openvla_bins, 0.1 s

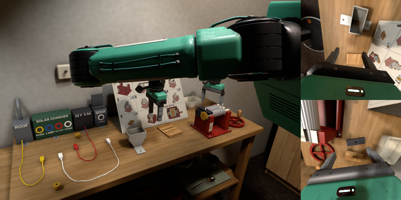R 365 12 1267, -3 92 39, -75 -28 60, 100. L 22 67 977, -3 91 41, -45 -38 81, 74. Base. Camera 1447, 3 -92 -40

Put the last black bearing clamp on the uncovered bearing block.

124 135 132 128 128 128 232 109 136 123 128 128 128 172 128 128 128
